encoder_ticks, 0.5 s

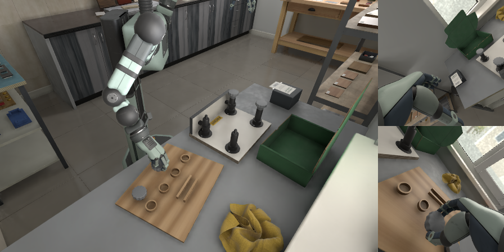R joints 146 45 -89 110 -61 8 -41, 200 -616 72, 0 0 -100, 85 -52 0, 42, tips 13 12 104, 20 66 105, 5 66 105, -8 34 51. L joints 158 15 57 86 53 -39 -33, 491 42 423, 0 1 -100, -91 41 1, 81, tips 13 10 103, 18 -89 104, 3 -89 105, -11 -90 102. Torso joints 724. Base. Camera 358 -1107 669, -7 76 -65, 100 9 0
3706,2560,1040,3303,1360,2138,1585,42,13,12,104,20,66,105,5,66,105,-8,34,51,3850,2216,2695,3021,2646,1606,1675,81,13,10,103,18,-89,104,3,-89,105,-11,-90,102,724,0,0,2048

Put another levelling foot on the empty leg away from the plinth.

3749,2475,975,3235,1230,1935,1518,27,14,29,101,19,58,104,5,57,103,-8,35,49,3850,2216,2695,3021,2645,1606,1676,81,13,10,103,18,-89,104,3,-89,105,-11,-90,102,724,0,0,2048
